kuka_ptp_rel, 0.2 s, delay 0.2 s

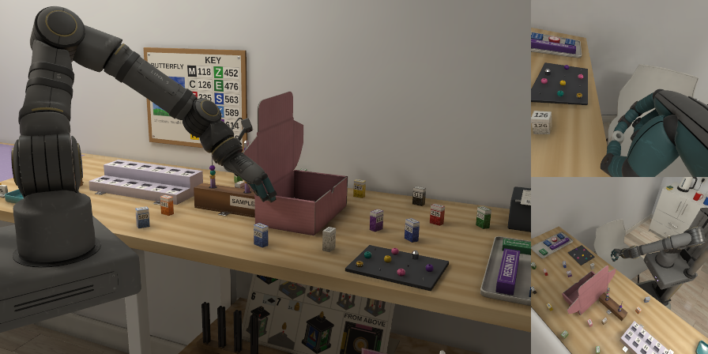R joints -74 36 -77 127 -14 28 124, 459 -84 123, 45 -5 -89, -12 -99 -1, 3, tips 14 27 90, 16 47 92, 6 37 54. Torso joints 502. Base. Camera -170 -1005 498, 54 80 -28, 83 -56 -1

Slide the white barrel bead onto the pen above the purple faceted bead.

PTP_REL {A1 -3.79, A2 0.58, A3 2.72, A4 -3.83, A5 1.96, A6 6.52, A7 1.83}
GRIP(0.0)
